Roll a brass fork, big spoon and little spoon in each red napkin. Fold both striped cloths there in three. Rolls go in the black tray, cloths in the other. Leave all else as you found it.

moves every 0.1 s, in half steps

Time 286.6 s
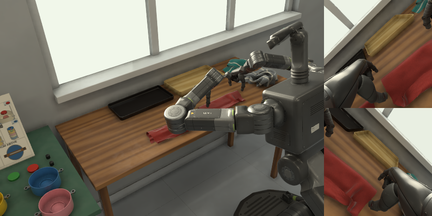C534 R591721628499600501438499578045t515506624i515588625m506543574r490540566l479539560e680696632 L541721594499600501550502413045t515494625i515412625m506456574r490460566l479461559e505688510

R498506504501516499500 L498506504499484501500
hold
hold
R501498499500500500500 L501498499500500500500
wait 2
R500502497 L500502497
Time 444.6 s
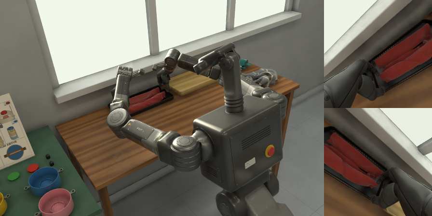C534 R491716624508599489444514582021t515521624i515572626m507544574r490540566l479539559e573682584 L439716589508599488556486419021t515478624i515428625m507456574r490460566l478461559e449682499

R517470474511500509500i500501500 L517470474512500508500
R517470474512500508500t500498500i500502500 L517470474512500508500t500502500
R517470474512500508500 L518470473512500508500
R518468475512500508500 L520470474511500509500i500499500
R517472477510500508500i500501500 L517470477510500508500
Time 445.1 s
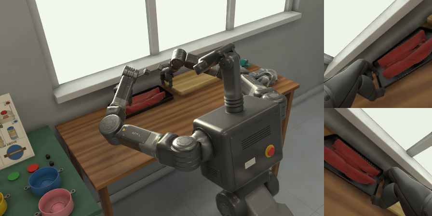C534 R495709619501600500444501583024t515519624i515574626m507544574r490540566l479539559e583683587 L443709584500600499557499418024t515480624i515426625m507456574r490460566l478461559e442683490

R515474478508500506500t500499500 L514474479508500506500t501501500
R512480484507500505500 L512478484507500505500
R508484488507500505500 L509484486506500503500t500501500
R505490493
hold
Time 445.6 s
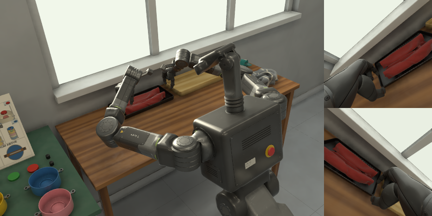C534 R496705616497600505444494583025t515519624i515575626m506544574r490540566l479539559e587684588 L445705581497600504557505418025t515481624i515425625m507456574r490460566l478461559e440683486

hold
hold
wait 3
R500498500 L500496500
hold
hold
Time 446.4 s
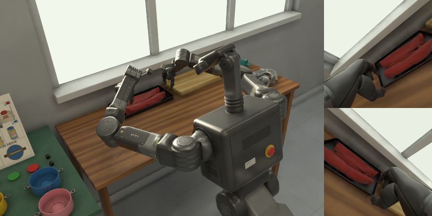C534 R496705616497600505444495583025t515519624i515575626m506544574r490540566l479539559e587683588 L445705581497600503557504418025t515481624i515425625m507456574r490460566l478461559e440683486

L501498499
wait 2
B500498500
B500493500
R501498499 B500485500
B500477500
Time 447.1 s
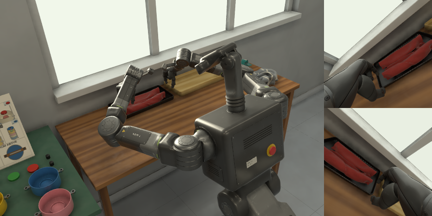C534 R499705618497600505444494582025t515519624i515575626m506544574r490540566l479539559e589683589 L447705583498600504557504418025t515481624i515425625m507456574r490460566l478461559e442683488

B499468500
B499461500
B499454500
B500448500
B499443500
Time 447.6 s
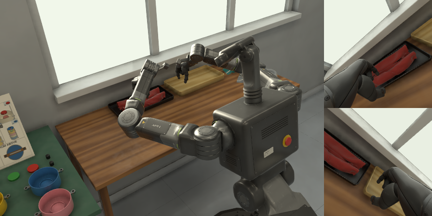C534 R518705631497600505444494583025t515519624i515575626m506544574r490540566l479539559e607684601 L467705596497600504557504418025t515481624i515425625m507456574r490460566l478461559e460683500

B499438500
B499433500
L504496499501500501500 B499430500
B499427500
B499426500
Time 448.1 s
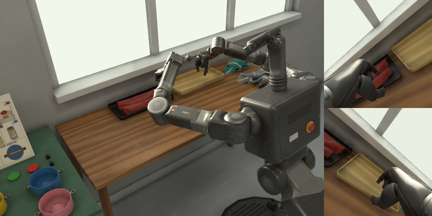C534 R545705648497600505444494583025t515519624i515575626m506544574r490540566l479539559e635683620 L493705613497600504557505418025t515481624i515425625m507456574r490460566l478461559e488683518

B499424500
B499426500
B499426500
B499428500
B499430500
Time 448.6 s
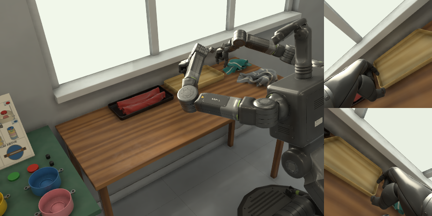C534 R580705672497600505444494583025t515519624i515575626m506544574r490540566l479539559e667683641 L528705637497600504557505418025t515481624i515425625m507456574r490460566l478461559e520683540

B499435500
B499440500
B499446500
B499451500
B500457500
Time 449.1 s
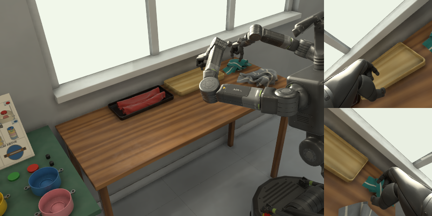C534 R604705688497600505444495582025t515519624i515575626m506544574r490540566l479539559e693683658 L553705653497600504557505418025t515481624i515425625m507456574r490460566l478461559e546683557

B500465500
B500472500
B499480500
B500488500
hold
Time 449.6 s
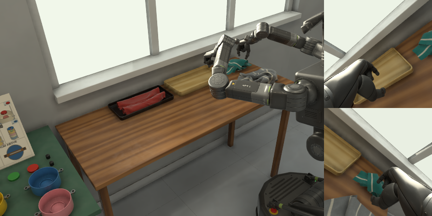C534 R614705694497600505444494583025t515519624i515575626m506544574r490540566l479539559e704683666 L562705659497600504557505418025t515481624i515425625m507456574r490460566l478461559e557683564

hold
R499498499
hold
hold
L503496500
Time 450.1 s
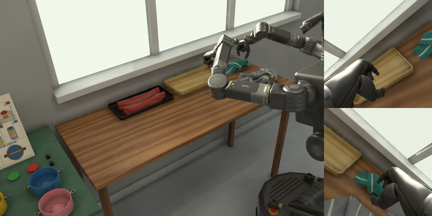C534 R613705694497600505444494582025t515519624i515575626m506544574r490540566l479539559e704683666 L562705659497600504557505418025t515481624i515425625m507456574r490460566l478461559e557683564

hold
hold
hold
R511494501 L510496499
R523492501i500501500 L520492501i500499500
R537488505 L534488502
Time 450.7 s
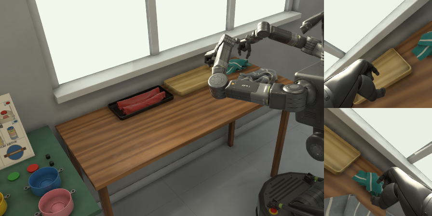C534 R616704694497600505444494582026t515519624i515575626m506544574r490540566l479539559e706683666 L564704660497600504557505418026t515481624i515425625m507456574r490460566l478461559e558683565

R546488507t501499500 L541486503t500501500
R555484510 L551484505
R560482510t500499500i500501500 L554482506i500499500
R563480510 L556482506t500501500
R565482509t500499500 L555482504
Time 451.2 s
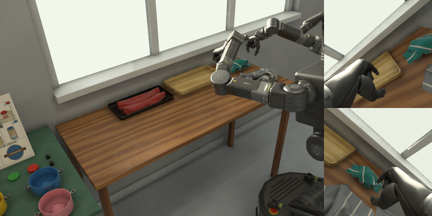C534 R630701697497600505444494583027t515518624i515576626m506544574r490540566l479539559e717684667 L577701661497600504557505418027t515482624i515424625m507456574r490460566l478461559e561682570

R563482510 L556482506
R562484509t500499500i500501500 L555482504t500501500i500499500
R560482510e551492497 L555484504
R560482510t500499500e550490495 L555484504500502500500t500501500e521484524
R558482510 L552484504
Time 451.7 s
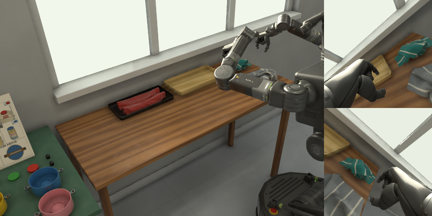C534 R645697700497600505444494583029t515517624i515577626m506544574r490540566l479539559e731682667 L590697663497600504556505417029t515483624i515423625m507456574r490460566l478461559e566679577

R552484507497500500500 L545482502
R539488505 L535488500
R527490503 L523490501
R513494499 L513494499
R506496497
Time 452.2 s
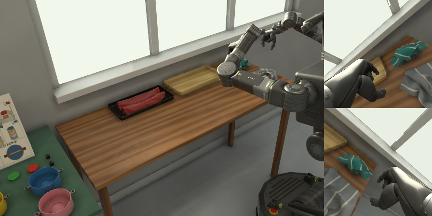C534 R653695702497600503444495583029t515516624i515577626m506544574r490540566l479539559e738682665 L597695664497600504556505417029t515483624i515423625m507456574r490460566l478461559e570677581

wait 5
R497496497 L497498497
hold
hold
R497498497
hold
hold
R501498489 L500500497500506500500
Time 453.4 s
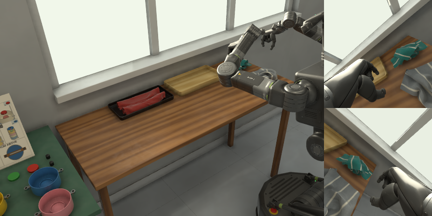C534 R653695702497600503444495583029t515516624i515577626m506544574r490540566l479539559e738682665 L597695664497600504556505417029t515483624i515423625m507456574r490460566l478461559e570677581

R497498479501496499500 L500502497500512500500
R496500466501494499500 L500506497500520500500
R494500460499492499500 L501508499500526500500t500499500i500501500
R494502452499490499500 L501510499499530499500
R493500447499488499500 L501510499499534499500
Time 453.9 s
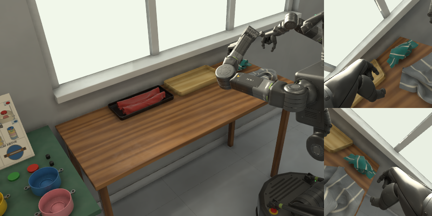C534 R652696694498600503439496579029t515516624i515577626m506544574r490540566l479539559e739682665 L597697664498600504541504409028t515483624i515424625m507456574r490460566l478461559e567679578

R492502443499488499500 L501510499499536499500t500495500i500505500r500500499l501500500
R492500443499488499500 L503512500499536499500t500500501i500501500r500501500
R492502443499488499500 L503512500499534499500t500496500i500505499r500500499
R493502444497488497500t500501500i500499500 L503512500500536500500t500501500i500499500r500500501
R493502444497488497500 L504512499500536500500
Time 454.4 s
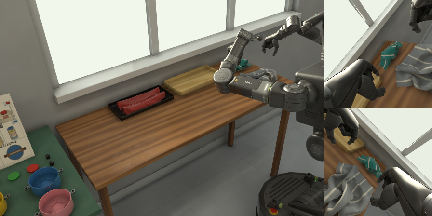C534 R650697682499600502432497574029t515516624i515577626m506544574r490540566l479539559e739683665 L598700664499600503515503401023t515480624i515428625m507456574r490460566l479461559e565683575

R490502444499488499500e494496503 L503512500499536499500t500501500i500499500
R486506445499488499500 L503512500499534499500e496506496
R484510447499490499500 L503512500499536499500
R480514451499492499500 L504512499499536501500t500495500i500504500r500500499
R477522456499494499500i500499500 L507514499499536501500t500498500i499501500
